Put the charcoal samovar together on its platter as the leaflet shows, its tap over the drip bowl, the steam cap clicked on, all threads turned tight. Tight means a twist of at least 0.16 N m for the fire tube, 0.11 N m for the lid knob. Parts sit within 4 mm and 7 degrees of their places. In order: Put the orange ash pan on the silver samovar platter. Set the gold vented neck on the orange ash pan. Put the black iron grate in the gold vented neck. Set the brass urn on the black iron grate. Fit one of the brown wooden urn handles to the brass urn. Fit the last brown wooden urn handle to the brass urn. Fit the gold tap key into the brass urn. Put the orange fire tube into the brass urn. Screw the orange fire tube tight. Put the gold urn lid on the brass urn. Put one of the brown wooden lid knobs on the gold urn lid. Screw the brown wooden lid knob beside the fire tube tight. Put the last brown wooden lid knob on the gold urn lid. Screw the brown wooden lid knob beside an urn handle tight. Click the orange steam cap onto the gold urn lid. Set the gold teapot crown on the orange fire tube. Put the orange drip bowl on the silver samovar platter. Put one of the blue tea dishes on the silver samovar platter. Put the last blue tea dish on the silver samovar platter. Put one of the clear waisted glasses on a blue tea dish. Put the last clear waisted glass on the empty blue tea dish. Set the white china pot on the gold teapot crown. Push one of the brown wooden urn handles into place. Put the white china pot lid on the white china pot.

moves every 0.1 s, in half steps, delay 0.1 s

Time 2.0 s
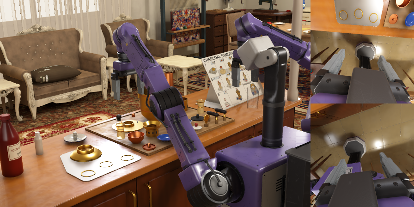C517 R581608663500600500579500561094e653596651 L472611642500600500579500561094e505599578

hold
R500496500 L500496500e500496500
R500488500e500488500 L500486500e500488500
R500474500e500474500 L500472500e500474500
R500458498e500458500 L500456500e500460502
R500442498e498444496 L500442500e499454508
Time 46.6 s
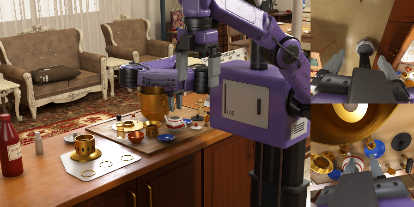C517 R519664762500600499577501564040e471604694 L524569524500600500432500573094e585557563

R617508593
R607510586502502498496
R586522570
R560534550502502500496
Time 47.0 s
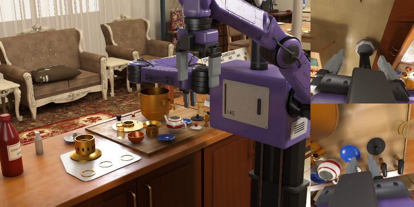C517 R538665777499600499578501563032e479605718 L524569524500600500432500573094e585557563

R532538530
R513534515
R502522506
hold
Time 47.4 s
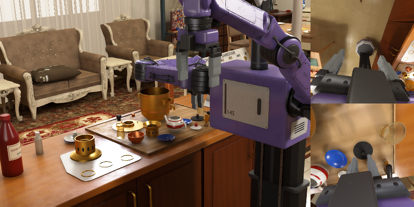C517 R545670783499600500578501562028e484607727 L524569524500600500432500573094e585557563

R500504500
hold
hold
R500518502
R500534504
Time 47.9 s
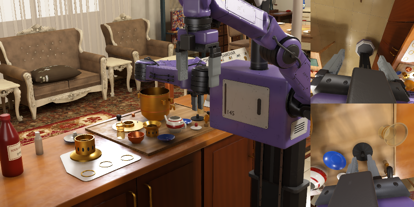C517 R545672784500600500578500562028e484607727 L524569524500600500432500573094e585557563

R500550504
R500554502
R500548500
R500536500
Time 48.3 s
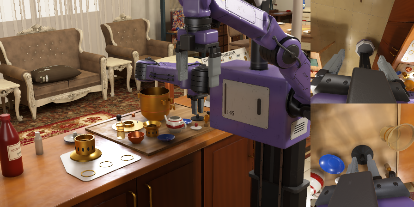C517 R545678784499600500578501562028e485607728 L524569524500600500432500573094e585557563

hold
hold
hold
R502500500500500500472
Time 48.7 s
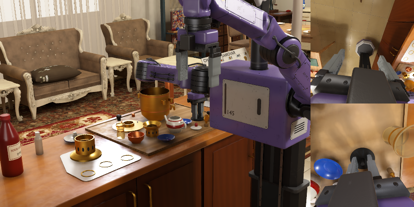C517 R545682784499600500578500562028e486608729 L524569524500600500432500573094e585557563

hold
hold
R500500500
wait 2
R500480500
R500456500
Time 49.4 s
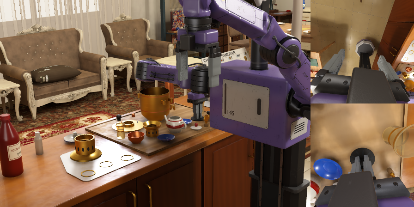C517 R545682784500600500578500562012e486608729 L524569524500600500432500573094e585557563

R500418500
R496394494
R478388476
R456402451
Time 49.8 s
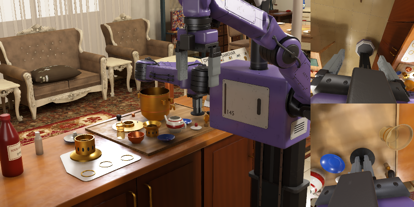C517 R545673784500600500578500562012e485607727 L524569524500600500432500573094e585557563

R430432425e447494408
R411460407498498500500
R398480396498496500500
R393488388
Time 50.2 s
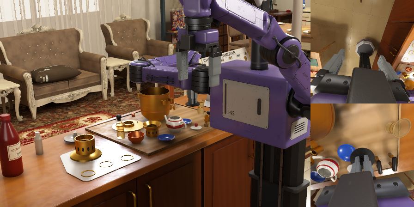C517 R537660775500600501578500562012e478605715 L524569524500600500432500573094e585557563

R393492386498496500500e461492332
R393492386e476490323
R395492386498496500500e494488322
R393492386e512486319
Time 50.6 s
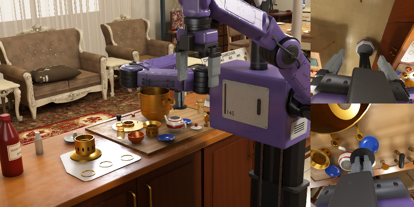C517 R520659758500600500577500564012e471604691 L524569524500600500432500573094e585557563

R393492386e528486319
R393492386498498500500e547482324
R393492386498496500500e561480333
R393492386e574478346
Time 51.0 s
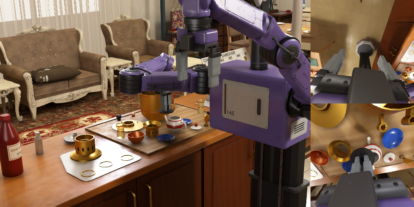C517 R504658741500600500576500565012e474603663 L524569524500600500432500573094e585557563

R393490386e584478361
R393490386500496502500e591480377
R391492386e592478393
R391492388e588476413
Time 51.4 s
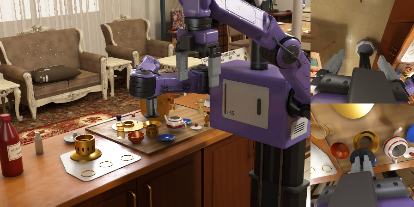C517 R487656724500600500575500566012e486600640 L524569524500600500432500573094e585557563

R387490390498498500500e575478432
R384490395498496500500e560480451
R378490401e544482469
R373490407e525480486
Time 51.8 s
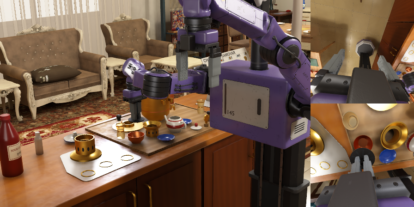C517 R471655707500600500574500567012e498597628 L524569524500600500432500573094e585557563

R367488418500496502500e506484500
R360486424e489486513
R357486435500496502500e472490524
R355486443e459490537
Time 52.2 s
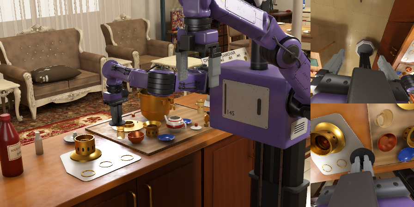C517 R451653694501600500573499569012e501594626 L524569524500600500432500573094e585557563

R360486449498498502500e453490544
R372490456498498502500e451494546
R399506466
R428522475
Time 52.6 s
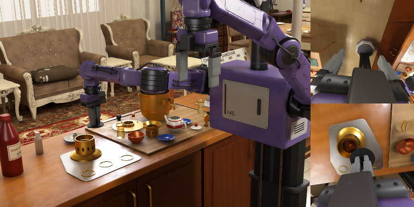C517 R429651685501600500572499570012e494593632 L524569524500600500432500573094e585557563

R459532485
R479530492
R492520497
R498512498
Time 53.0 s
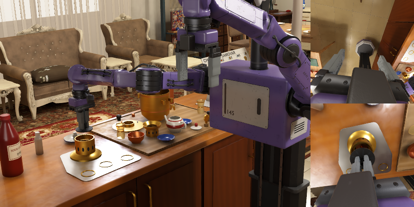C517 R420655682500600500572500570012e490595636 L524569524500600500432500573094e586557563

hold
R500500500500498500500
hold
hold
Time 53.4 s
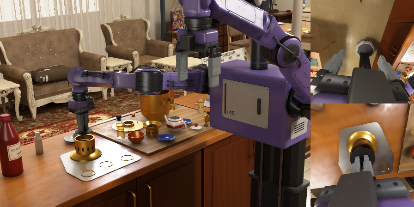C517 R420657682500600500571500570012e490596636 L524569524500600500432500573094e586557563

hold
R502500500
R502504500
R502510500
R502514500
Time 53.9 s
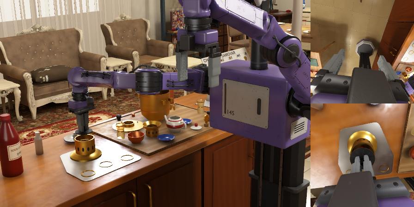C517 R420657682500600500571500570012e490596636 L524569524500600500432500573094e586557563

R502514500
R502514500
R502514500
R502514500
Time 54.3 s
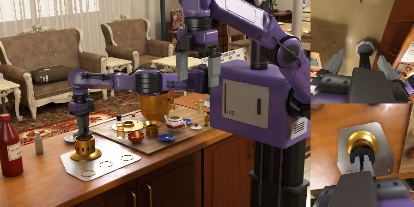C517 R420660682500600500571500571012e490597636 L524569524500600500432500573094e586557563

R502514500
R502514500e500516498
R502514500
R500514500
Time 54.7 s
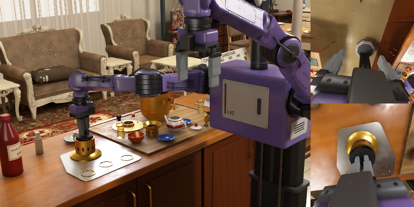C517 R420662682500600500571500570012e490598636 L524569524500600500432500573094e586557563

R500514500
R500514500
R502514500
R502514500
